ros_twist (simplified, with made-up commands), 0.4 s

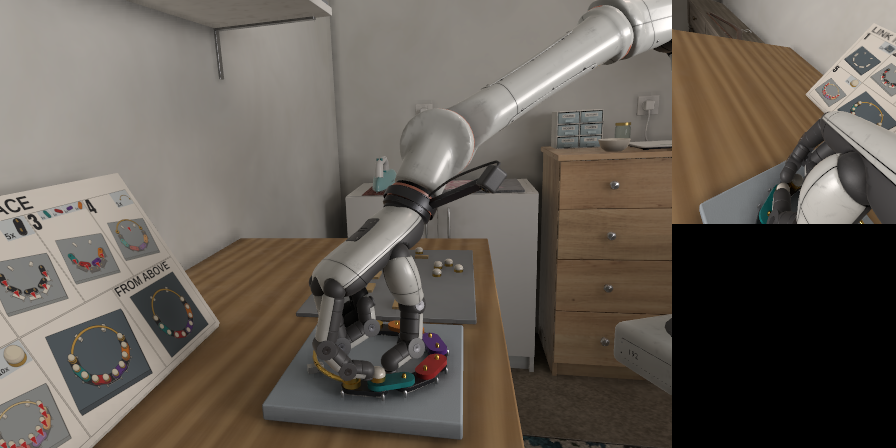R 693 137 45, -3 20 -98, 98 19 1, 2, tips 24 49 155, 26 81 157, 9 64 90, -15 60 80, -31 59 72. Base. Camera 812 626 334, -17 -96 -22, -98 18 -6

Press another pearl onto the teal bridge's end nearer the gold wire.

twist: {linear: {x: -0.001, y: 0.000, z: -0.026}, angular: {x: 0.00, y: 0.00, z: 0.00}}
gripper: {position: 0.001}
thumb: {thumb_x: 0.000, thumb_y: 0.000, thumb_z: 0.000}
index: {index_x: 0.000, index_y: 0.000, index_z: 0.000}
middle: {middle_x: 0.000, middle_y: 0.000, middle_z: 0.000}
ring: {ring_x: 0.000, ring_y: 0.000, ring_z: 0.000}
little: {little_x: 0.000, little_y: 0.000, little_z: 0.000}
cmd_vel: {linear: {x: 0.000, y: 0.000}, angular: {z: 0.000}}
